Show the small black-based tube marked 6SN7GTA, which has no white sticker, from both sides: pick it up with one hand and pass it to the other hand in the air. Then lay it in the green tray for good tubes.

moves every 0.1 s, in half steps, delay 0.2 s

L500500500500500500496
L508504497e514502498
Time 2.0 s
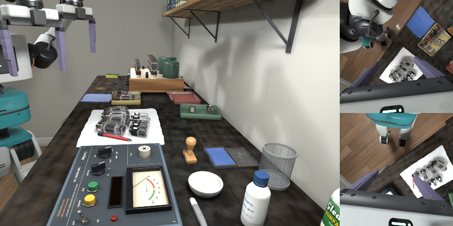C520 R404534418500600500558500581128e346481372 L406526491500600500559500581128e376480556

L519512491500496500486e534506497
L536524483500492502500e543502490
L553534475501490504487e543490476
L568542467503488504500e544480464
L582548461502486502488e555480456
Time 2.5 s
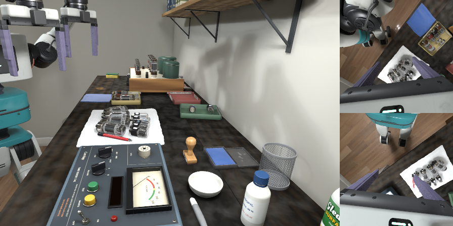C520 R404534418500600500558500581128e346481372 L412530488499600501555500583104e382481555

L589554458500486502500e571492454
L591556456500486502487e581508455
L589556456500484502500e574506448
L589554456500484502486e569510446
L589552458500484502500e569516442
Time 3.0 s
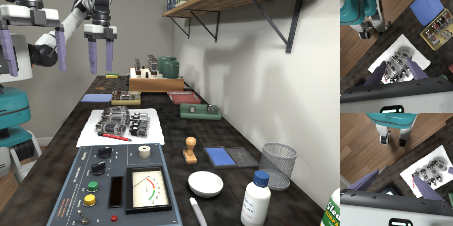C520 R404534418500600500558500581128e346481372 L434544477494600502544500590076e399478543

L591554458500484502487e569526442
L591556456500486500500e566530439
L591556454500486500488e564538437
L589554456500484502500e560544433
L589554458500484502495e557552432
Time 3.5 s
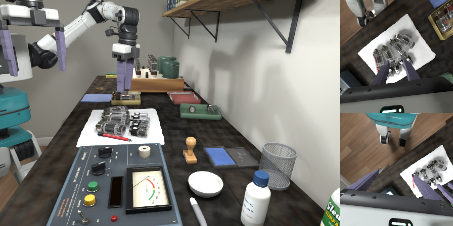C520 R404534418500600500558500581128e346481372 L458559466490599503531500595039e419483526

L574558464500488500500e544548440
L551564475500490500500
L528556484
L513540492
L506524497
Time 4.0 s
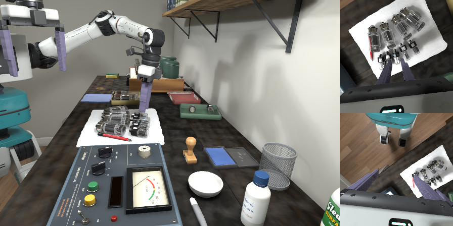C520 R404534418500600500558500581128e346481372 L477575457487599503519499598032e433495508

hold
hold
hold
L501514504
L503530508
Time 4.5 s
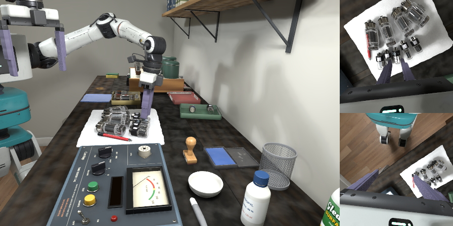C520 R404534418500600500558500581128e346481372 L478580457488599503519500598032e434498507

L503536508
L503534504
L500530500
L500524500
L500520500
